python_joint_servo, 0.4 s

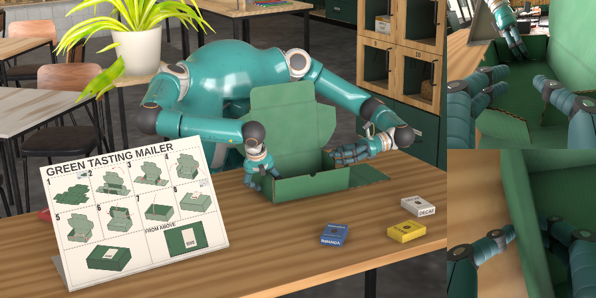R joints 99 59 -73 95 114 -80 -23, 456 -100 804, -37 30 -88, 25 94 21, 17, tips 0 -14 142, 12 18 146, -12 22 146. L joints 55 55 -22 84 139 -76 0, 499 134 869, -15 -98 -14, -98 17 -10, 28, tips 0 23 145, 12 -22 147, -12 -23 147. Torso joints 376. Base. Camera 2121 -964 1608, -86 38 -34, 42 90 -5
right.servo_j([1.732, 1.030, -1.282, 1.660, 1.996, -1.400, -0.409])
right.gripper.move(0.017)
right.move_thumb(0.000, -0.014, 0.142)
right.move_index(0.012, 0.018, 0.146)
right.move_middle(-0.012, 0.022, 0.146)
left.servo_j([0.955, 0.956, -0.386, 1.472, 2.420, -1.332, 0.003])
left.gripper.move(0.028)
left.move_thumb(0.000, 0.023, 0.145)
left.move_index(0.012, -0.022, 0.147)
left.move_middle(-0.012, -0.023, 0.147)
torso.move(0.376)
base.move(0.000, 0.000, 0.000)

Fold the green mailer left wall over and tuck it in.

right.servo_j([1.736, 1.023, -1.280, 1.655, 1.996, -1.402, -0.406])
right.gripper.move(0.020)
right.move_thumb(0.000, -0.017, 0.143)
right.move_index(0.012, 0.021, 0.146)
right.move_middle(-0.012, 0.024, 0.147)
left.servo_j([0.953, 0.952, -0.387, 1.465, 2.417, -1.334, -0.003])
left.move_index(0.012, -0.021, 0.146)
left.move_middle(-0.012, -0.022, 0.146)
